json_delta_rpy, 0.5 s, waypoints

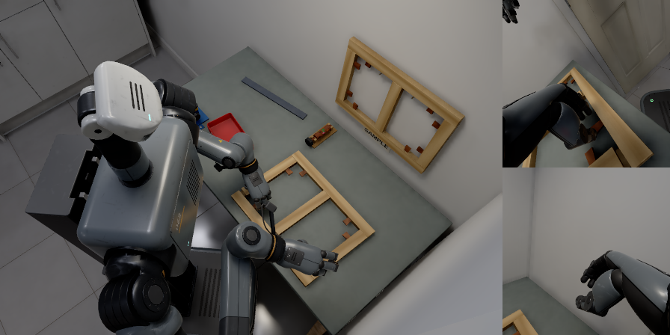R 445 -38 293, 52 25 -82, 80 -47 37, 25, tips 17 26 123, 25 67 124, 6 68 124, -13 40 67. L 245 208 48, 4 1 -100, -59 81 -1, 26, tips 17 -26 123, 25 -68 124, 6 -68 125, -13 -40 66. Base. Camera 333 -320 1226, -9 48 -87, 99 10 -5

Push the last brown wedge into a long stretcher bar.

{"right": {"position": {"x": -0.3, "y": -0.4, "z": 0.0}, "rotation": {"roll": -0.5, "pitch": -0.2, "yaw": -0.5}, "thumb": {"thumb_x": -0.5, "thumb_y": -0.3, "thumb_z": -0.1}, "index": {"index_x": -0.2, "index_y": 0.2, "index_z": 0.0}, "middle": {"middle_x": 0.0, "middle_y": 0.1, "middle_z": 0.1}, "ring": {"ring_x": 0.0, "ring_y": 0.0, "ring_z": 0.2}}, "left": {"position": {"x": -0.2, "y": 2.0, "z": -2.0}, "rotation": {"roll": 0.0, "pitch": 0.0, "yaw": -0.5}, "thumb": {"thumb_x": 0.1, "thumb_y": 0.2, "thumb_z": 0.0}, "index": {"index_x": -0.3, "index_y": 0.5, "index_z": 0.0}, "middle": {"middle_x": 0.0, "middle_y": 0.5, "middle_z": -0.1}, "ring": {"ring_x": -0.2, "ring_y": 0.0, "ring_z": 0.1}}, "base": {"forward": -0.1, "left": 0.0, "turn_left": 0.0}}
